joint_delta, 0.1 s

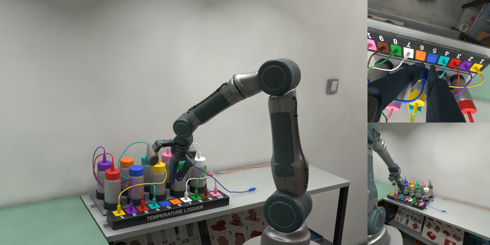R joints -15 3 124 -16 36 44, 486 83 157, 33 -7 -94, 30 95 3, 11. Torso joints 18. Base. Camera -544 979 691, 72 -66 -22, -67 -74 3

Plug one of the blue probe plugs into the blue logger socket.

R499563507465408510490 B500500500
